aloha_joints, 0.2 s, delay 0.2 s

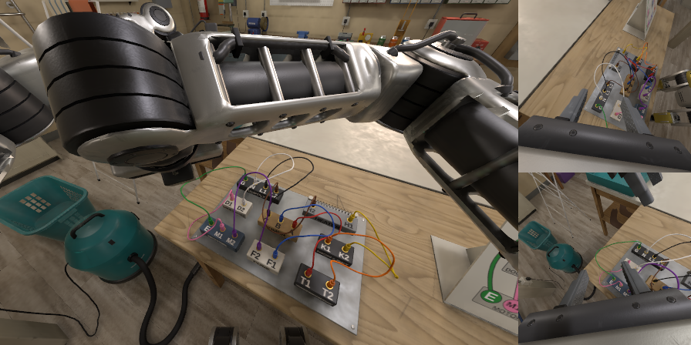R joints 98 -3 -79 114 59 -98 91, 349 132 1097, 62 27 -74, 39 -92 -1, 60. L joints 96 25 -83 54 129 -87 -70, 553 75 1097, -14 -65 -74, -98 20 1, 60. Torso joints 417. Base. Head 0 45. Camera 121 0 1293, 71 0 -71, 0 -100 0
[1.670, 0.441, -1.455, 0.946, 2.250, -1.514, -1.220, 0.55, 1.714, -0.060, -1.380, 1.993, 1.032, -1.708, 1.582, 0.54, 0.417, 0.000, 0.000, 0.000, 0.002, 0.785]

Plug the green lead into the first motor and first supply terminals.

done
